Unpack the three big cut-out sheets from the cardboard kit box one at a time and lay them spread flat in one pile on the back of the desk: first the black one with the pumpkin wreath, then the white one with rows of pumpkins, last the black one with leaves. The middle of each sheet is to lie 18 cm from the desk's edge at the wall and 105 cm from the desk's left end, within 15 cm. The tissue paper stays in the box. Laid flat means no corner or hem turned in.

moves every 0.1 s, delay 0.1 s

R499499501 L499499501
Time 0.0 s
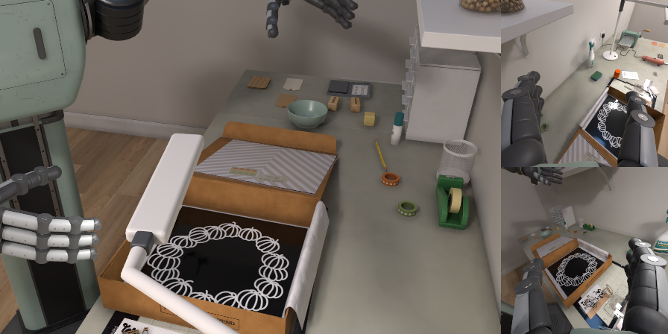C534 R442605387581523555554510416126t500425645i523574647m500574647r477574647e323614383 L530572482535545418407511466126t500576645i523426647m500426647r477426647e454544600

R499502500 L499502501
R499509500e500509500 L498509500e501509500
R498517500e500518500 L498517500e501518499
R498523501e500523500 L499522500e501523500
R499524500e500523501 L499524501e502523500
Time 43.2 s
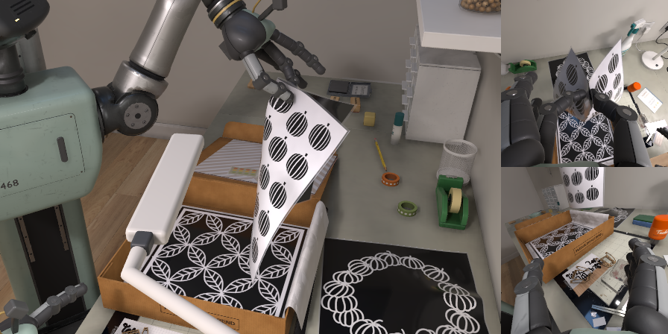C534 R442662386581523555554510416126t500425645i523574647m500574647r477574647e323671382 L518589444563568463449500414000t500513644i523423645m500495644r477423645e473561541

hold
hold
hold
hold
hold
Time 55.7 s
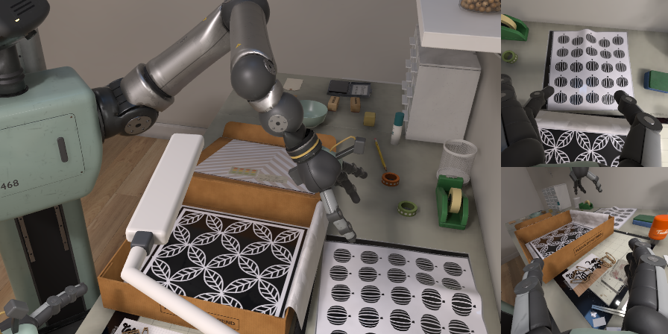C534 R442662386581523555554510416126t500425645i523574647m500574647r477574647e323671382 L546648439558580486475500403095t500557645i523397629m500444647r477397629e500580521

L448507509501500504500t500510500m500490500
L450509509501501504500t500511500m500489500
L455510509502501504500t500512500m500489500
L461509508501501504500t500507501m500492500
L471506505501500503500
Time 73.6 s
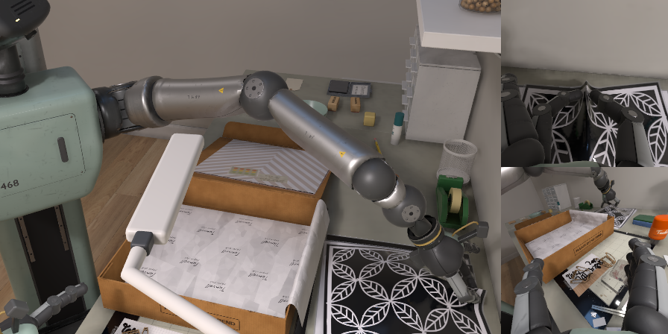C534 R442662386581523555554510416126t500425645i523574647m500574647r477574647e323671383 L608683424565574484477500403007t500516642i523403634m500491642r477403634e509612488

L499491501t500505502i500502501m500493503r500501501
L499484501t500519503i500495496m500478504r500495496
L499477500t500527502i500492493m500469503r500490492
L498473500t500525501i500492493m500473502
L498471500i500496496
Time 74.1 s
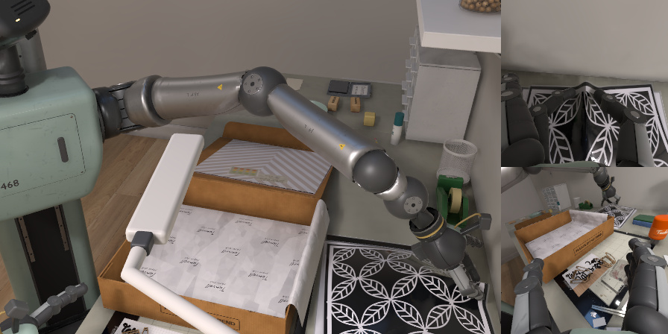C534 R442662386581523555554510416126t500425645i523574647m500574647r477574647e323671383 L608678424565574484477500403037t500528645i523401633m500473646r477403633e508609488

L498473501i500498498m500493500e497497495
L499477501e499502495
L499484502e500503495
L499491501i500495495
hold
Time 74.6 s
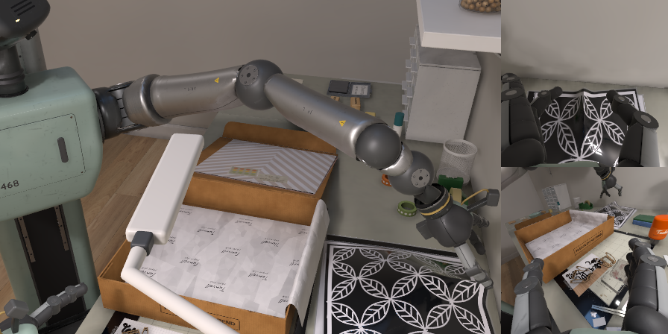C534 R442662386581523555554510416126t500425645i523574647m500574647r477574647e323672383 L608665424565574484477500403069t500544645i523403634m500457647r477398629e507606488

hold
hold
L500500510501500502500
L502504519501500503500
L504512526501500504500
L503522528501500505500
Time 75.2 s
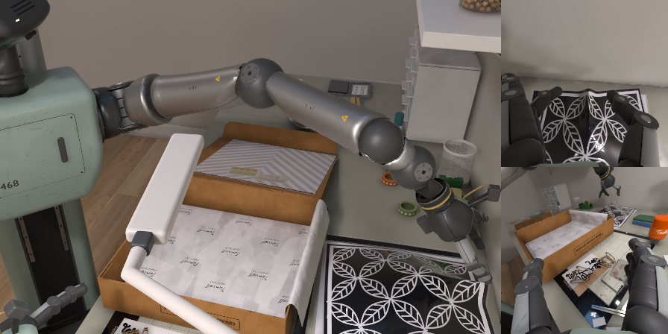C534 R442662386581523555554510416126t500425645i523574647m500574647r477574647e323672383 L608665426564576485477500403070t500545645i523402633m500457647r477398629e508606490

L502528519
L500531508
L499531502
L498529500
L498524501
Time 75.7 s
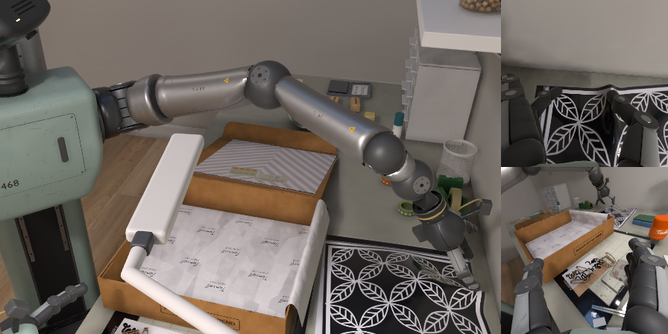C534 R442662386581523555554510416126t500425645i523574647m500574647r477574647e323672383 L610681435560579486477500403070t500545645i523402633m500457647r477398629e512610496

L499519502
L499511502
hold
Lt500499501
hold
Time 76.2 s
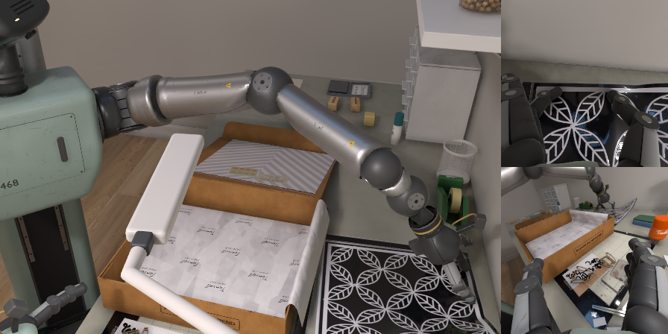C534 R442662387581523555554510416126t500425645i523574647m500574647r477574647e323671383 L610688435560578485477499403071t500545645i523402633m500457647r477398629e513614497

hold
hold
L497495501t500501500m500499500
L495484501t500502500m500498500
L493470502t500505500m500495500
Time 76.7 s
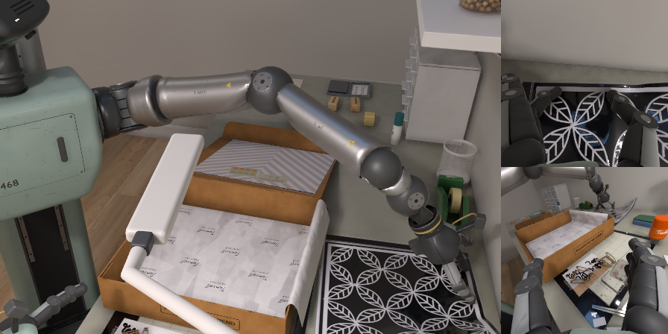C534 R442662386581523555554510416126t500425645i523574647m500574647r477574647e323672383 L610687435560579485477499403071t500545645i523402633m500457647r477398629e513613497

L489458502t500503500m500498500
L481452502t500505500m500496500e494475510
L473453503t500502500m500498500e493474515
L465460503t500505500m500495500e492474520
L458467502500500499500t500501500m500499500
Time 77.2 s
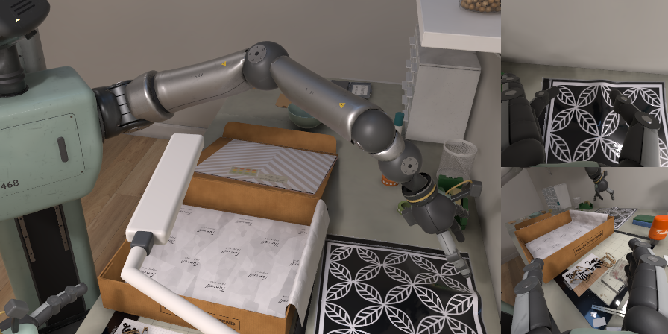C534 R442662386581523555554510416126t500425645i523574647m500574647r477574647e323672383 L602667436560579485476500403080t500550645i523402633m500452647r477398629e510600503

L454472503t500504500m500496500
L452473503500500499500t500501500m500499500
L453474503500500499500t500505500m500495500
L453474502t500501500m500499500
L452473502500500499500t500505500m500496500
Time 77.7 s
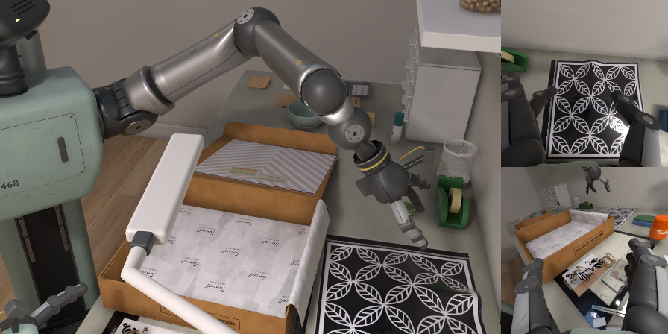C534 R442662386581523555554510416126t500425645i523574647m500574647r477574647e323671383 L581653438562577485476500403085t500552645i523402633m500449647r477398629e505588517

L452473502t500502500m500499500e489485507
L452473502501500499500t500505500m500496500e484480504
L453474502t500501500m500499500e479475502
L455475502500500499500t500504500m500496500e477474501
L461478503t500501500m500499500e475476501
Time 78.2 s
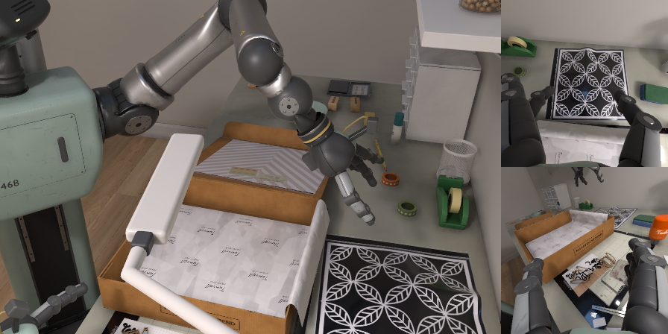C534 R442662386581523555554510416126t500425645i523574647m500574647r477574647e323671382 L556639439564575485476501403094t500557645i523402633m500445647r477398629e497577522

L471484502t500505499m500495499e480482499
L481489501t500507499m500493499
L491495501t500510500m500490500
Lt500511500m500489500
Lt500512500m500489500
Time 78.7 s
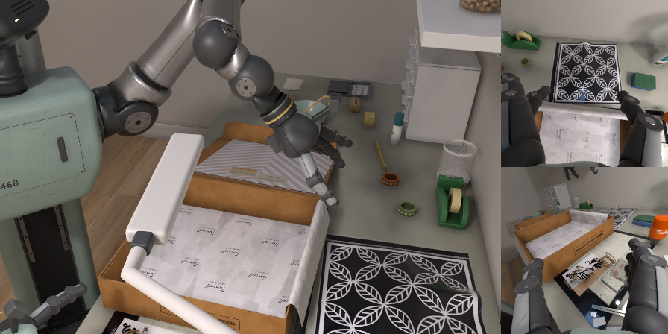C534 R442662386581523555554510416126t500425645i523574647m500574647r477574647e323671382 L540630440565575485476501403108t500563645i523402633m500437647r477398629e488569524

hold
hold
hold
Lt500501500
hold
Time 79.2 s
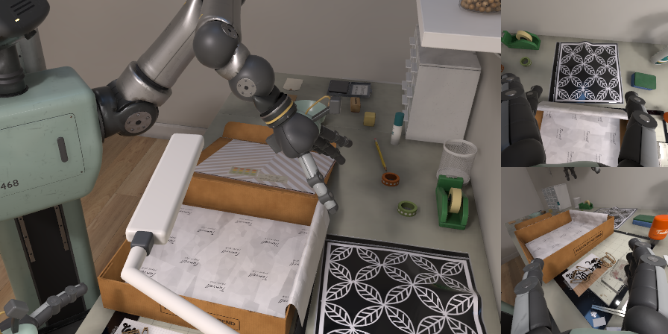C534 R442662386581523555554510416126t500425645i523574647m500574647r477574647e323671382 L540630440564575485476501403126t500575645i523402633m500426646r477398629e488569524

hold
hold
hold
hold
hold
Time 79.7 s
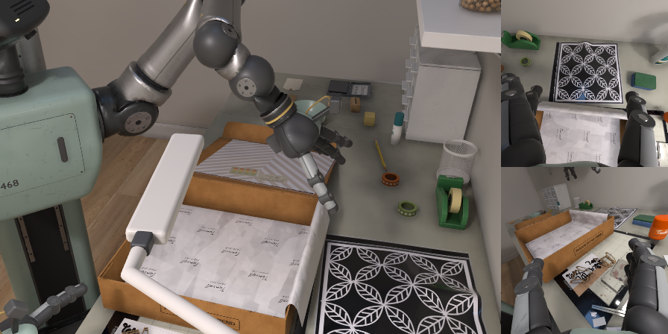C534 R442662386581523555554510416126t500425645i523574647m500574647r477574647e323671382 L540630440564575485476501403126t500576645i523402633m500426646r477398629e488569524

hold
hold
hold
hold
hold
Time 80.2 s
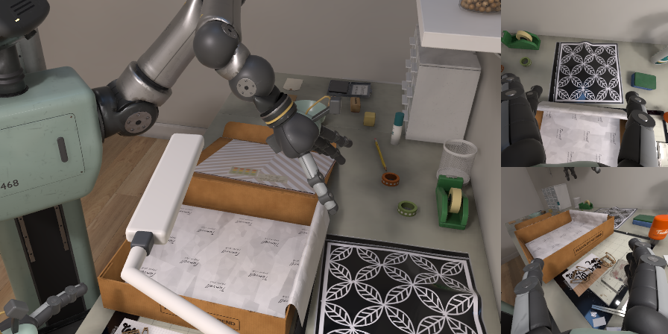C534 R442662386581523555554510416126t500425645i523574647m500574647r477574647e323671382 L540630440564575485476501403126t500576645i523402633m500426646r477398629e488569524

done
